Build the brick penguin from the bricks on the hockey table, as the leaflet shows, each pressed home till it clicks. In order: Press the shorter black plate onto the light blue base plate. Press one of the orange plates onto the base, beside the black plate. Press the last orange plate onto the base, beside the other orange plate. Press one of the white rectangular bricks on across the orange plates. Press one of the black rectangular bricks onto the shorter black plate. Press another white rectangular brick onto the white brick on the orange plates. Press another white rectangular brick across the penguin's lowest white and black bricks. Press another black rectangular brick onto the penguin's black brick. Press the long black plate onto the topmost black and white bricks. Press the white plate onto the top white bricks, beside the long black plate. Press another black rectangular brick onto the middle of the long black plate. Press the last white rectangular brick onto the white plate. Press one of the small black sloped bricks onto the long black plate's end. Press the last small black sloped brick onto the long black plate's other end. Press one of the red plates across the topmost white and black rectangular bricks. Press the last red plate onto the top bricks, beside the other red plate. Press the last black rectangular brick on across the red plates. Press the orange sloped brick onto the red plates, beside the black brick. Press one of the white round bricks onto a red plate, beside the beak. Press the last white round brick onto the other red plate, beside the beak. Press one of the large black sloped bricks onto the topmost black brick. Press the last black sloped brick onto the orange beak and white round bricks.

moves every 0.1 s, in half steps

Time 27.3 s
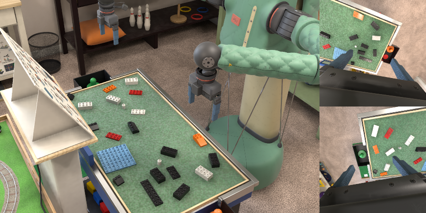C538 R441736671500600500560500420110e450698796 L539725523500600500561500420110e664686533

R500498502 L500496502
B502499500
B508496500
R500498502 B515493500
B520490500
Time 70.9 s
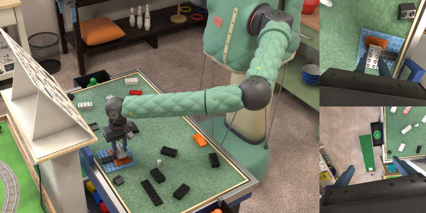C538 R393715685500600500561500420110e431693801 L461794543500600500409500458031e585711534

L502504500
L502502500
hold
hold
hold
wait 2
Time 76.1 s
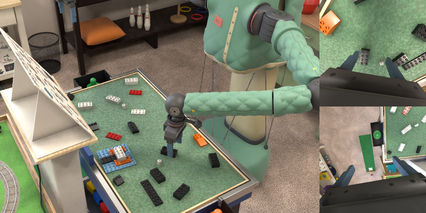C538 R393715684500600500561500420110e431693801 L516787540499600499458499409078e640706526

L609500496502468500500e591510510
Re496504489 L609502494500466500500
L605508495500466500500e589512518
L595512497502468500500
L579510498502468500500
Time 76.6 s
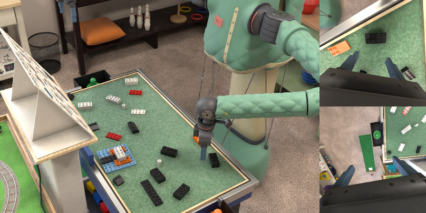C538 R393715684500600500561500420110e431693801 L547789539499600500491500400078e669709531

L567516498500468498500
L551518499500468498500
L536520499500470500500
L521512502500482500500
L509502502
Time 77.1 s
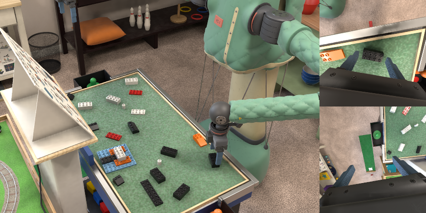C538 R393715684500600500561500420110e431693800 L557794538500600500515500401078e681712535

hold
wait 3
L498496502
hold
hold
L500498502500498500500
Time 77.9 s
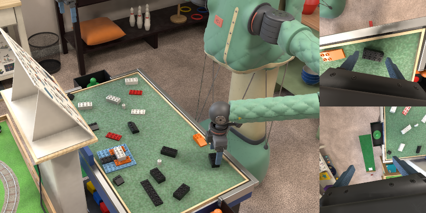C538 R393715684500600500561500420110e431693800 L557794538500600500515500401078e681712535

hold
L500496502500500500500
L500502502
L498516500
L498524500
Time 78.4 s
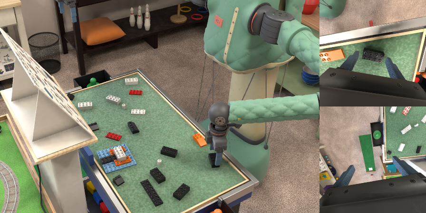C538 R393715684500600500561500420110e431693800 L557796538500600500516500401078e680712535

L498524502
L500516502
hold
L502498502
L502498502500500500460
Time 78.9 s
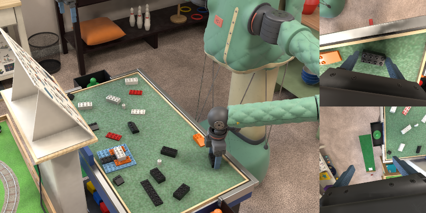C538 R393715684500600500561500420110e431693800 L556800538500600500516500401078e679713534

L500498502500500500460
L500498502500500500460
L500496502500500500460
L502496502500500500490
L502496502500500500490
L500498502500500500490
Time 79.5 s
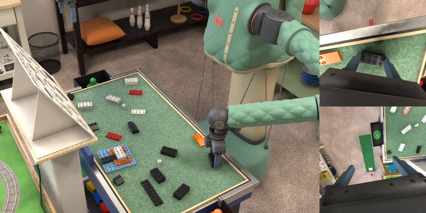C538 R393715684500600500561500420110e431693800 L557800538500600500516500401063e679713534

hold
hold
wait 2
L496488501
L488478500498498500500
L474466501498496500500e463486487
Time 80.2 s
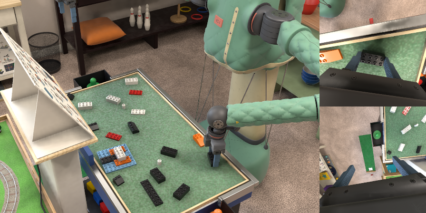C538 R393715684500600500561500420110e431693800 L555798538500600500516500401063e678713534

L458456504500494500500
L442454505500494500500
L429462503500494500500
L417474501500494500500e406488477
L405484501500494500500e392488477
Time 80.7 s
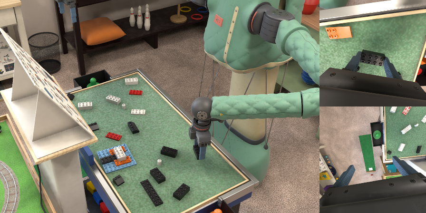C538 R393715684500600500561500420110e431693801 L538789538500600500522500402063e662709529

Re496506489 L399490503500494500500e385492481
L399492503498494502500e390496486
L397494505498494502500e384494489
L401498504500494500500e385502495
L397494503500494500500e382502500
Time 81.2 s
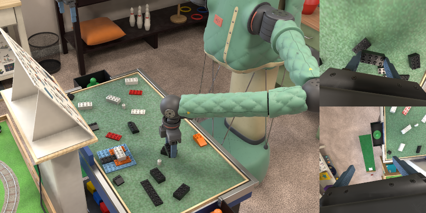C538 R393715684500600500560500420110e431692801 L509787539500600500527500404063e633706526

L401498502498494502500e387510505
L398492501498494502500e388502511
Re495508487 L398496501498494502500e384504513
L396494501498494500500
L399492503500492500500
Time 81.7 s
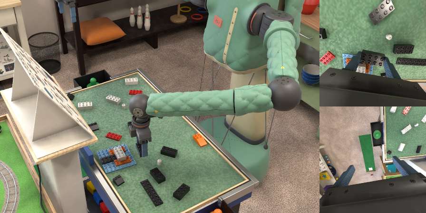C538 R393715684500600500561500420110e431693801 L481787539500600500533500406063e605706528

L407500503500492502500
L414500500498494502500e402514528
L427506499498494502500e410510529
L439512501498494502500
L457516500500494502500
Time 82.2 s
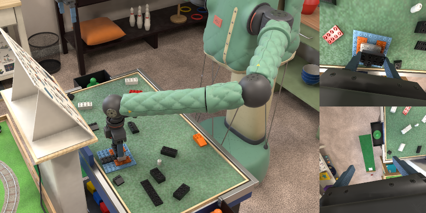C538 R393716685500600500561500420110e431693801 L458789539500600500539500408063e584708535

L469518500500496500500
L488520500500496500500
L498522502
L504516499
L504510499
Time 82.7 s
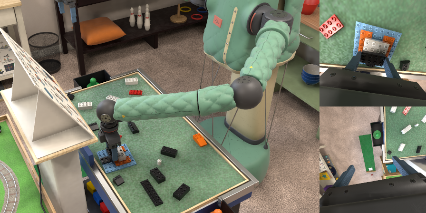C538 R393715685500600500561500420110e431693801 L454795539500600500542500409063e579712536

hold
hold
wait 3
L504498499
hold
L504498499
